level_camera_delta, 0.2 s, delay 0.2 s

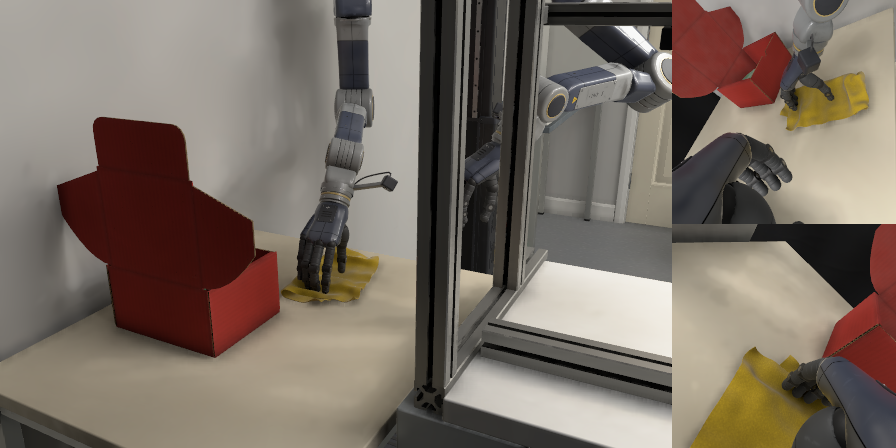R -21 533 1184, -1 100 -2, -36 -2 -93, 84, tips 15 -2 124, 21 97 125, 4 97 125, -13 97 122, -28 98 106. L 230 406 1149, 0 100 0, 98 0 20, 39, tips 15 -20 124, 21 -74 125, 4 -74 125, -13 -75 122, -28 -76 109. Base. Camera 549, -1 34 94, 100 3 0

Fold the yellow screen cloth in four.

R512501523500504500501t500500500i500500500m500500500r500500500l500500500 L500500500500500500499t500500500i500501500m500500500r500500500l500500500 B500500500
